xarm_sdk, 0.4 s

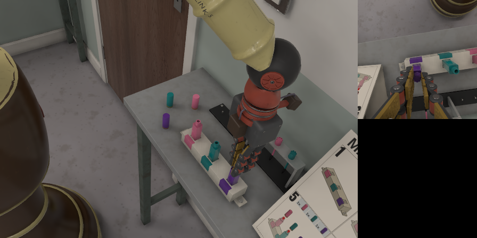R 476 -495 109, 0 0 -100, 17 99 0, 14. Base. Camera 92 -730 729, 43 50 -76, 81 -59 7
arm.set_servo_cartesian([476.1, -494.8, 109.2, 179.9, 0.2, 170.1])
arm.set_gripper_position(88)
base.move(0.0, 0.0, 0.0)

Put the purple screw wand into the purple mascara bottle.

arm.set_servo_cartesian([476.2, -495.5, 108.3, 179.8, 0.1, 148.1])
arm.set_gripper_position(185)
base.move(0.2, -0.2, 0.0)
